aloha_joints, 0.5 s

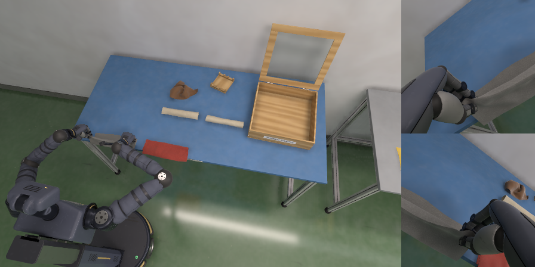R joints 92 48 -89 117 55 -72 76, 551 -133 937, 7 12 -99, 100 3 7, 0, tips 15 38 126, 22 52 126, 3 50 127, -13 47 122, -28 49 109. L joints 57 34 -44 113 44 -94 49, 560 124 941, 3 -12 -99, -99 10 -4, 0, tips 16 -38 125, 24 -49 125, 5 -47 126, -12 -47 122, -27 -49 109. Torso joints 604. Base. Camera -43 -752 2341, 46 11 -88, 16 -99 -4
[1.001, 0.593, -0.761, 1.976, 0.760, -1.634, 0.861, 0.00, 0.016, -0.038, 0.125, 0.024, -0.049, 0.125, 0.005, -0.047, 0.126, -0.012, -0.047, 0.122, -0.027, -0.049, 0.109, 1.604, 0.836, -1.554, 2.045, 0.961, -1.250, 1.319, 0.00, 0.015, 0.038, 0.126, 0.022, 0.052, 0.126, 0.003, 0.050, 0.127, -0.013, 0.047, 0.122, -0.028, 0.049, 0.109, 0.604, 0.000, 0.000, 0.000]

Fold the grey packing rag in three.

[1.107, 0.476, -0.798, 1.618, 0.936, -1.723, 0.752, 0.00, 0.017, -0.058, 0.117, 0.020, -0.038, 0.120, 0.005, -0.042, 0.123, -0.012, -0.047, 0.122, -0.028, -0.050, 0.109, 1.597, 0.710, -1.547, 1.697, 1.313, -1.277, 1.056, 0.00, 0.017, 0.061, 0.117, 0.020, 0.041, 0.121, 0.005, 0.041, 0.122, -0.013, 0.047, 0.122, -0.028, 0.049, 0.109, 0.604, 0.000, 0.000, 0.000]
